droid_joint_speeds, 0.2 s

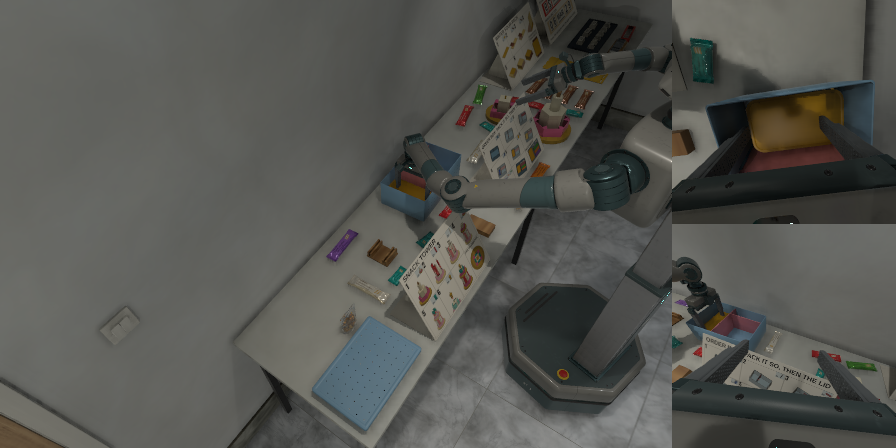R joints 69 59 -70 129 -135 57 48, 649 -187 377, 71 41 -57, 49 -87 0, 128. L joints 61 28 -62 56 -118 86 129, 747 312 87, 0 0 -100, 96 28 0, 128. Torso joints 806. Base. Camera -260 1303 1560, 56 -33 -76, -60 -79 -10

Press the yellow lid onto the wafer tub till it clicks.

[0.00, -0.01, 0.00, 0.00, -0.01, 0.01, 0.00, 0.00, 0.00, -0.01, 0.00, -0.02, 0.00, 0.00, -0.01, 0.00, 0.000, 0.000, 0.000, 0.00]
